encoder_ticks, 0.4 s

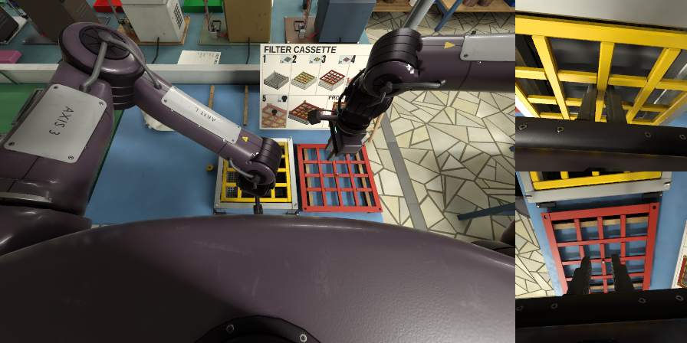R joints 117 50 -124 122 -70 7 68, 404 -211 182, 0 0 -100, 100 0 0, 26. L joints 90 4 -122 113 -68 -36 19, 376 6 63, 42 0 -91, 0 100 0, 11. Torso joints 839. Base. Camera 117 -1 667, 42 0 -91, 1 -100 0
3374,2613,633,3431,1256,2130,2820,26,3077,2088,657,3329,1274,1643,2267,11,839,0,0,2048

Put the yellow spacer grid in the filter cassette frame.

3374,2613,633,3431,1256,2130,2820,26,3075,2089,654,3328,1278,1639,2265,0,839,0,0,2048
